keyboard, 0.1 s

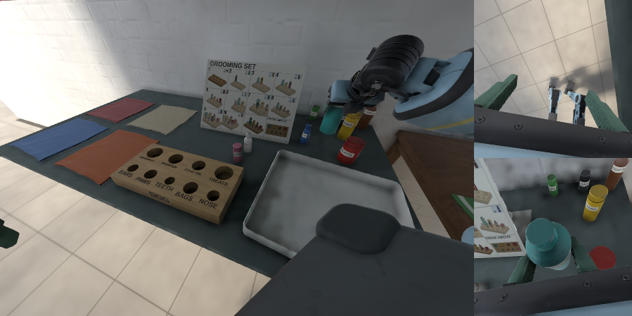R 315 215 480, 14 71 69, 98 -1 -19, 51. L -363 222 55, 0 100 0, 81 0 58, 110. Base. Head -35 41. Camera 403, 0 66 75, 100 0 0

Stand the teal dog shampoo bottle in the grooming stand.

R> a16 r1 s12 q2 x3
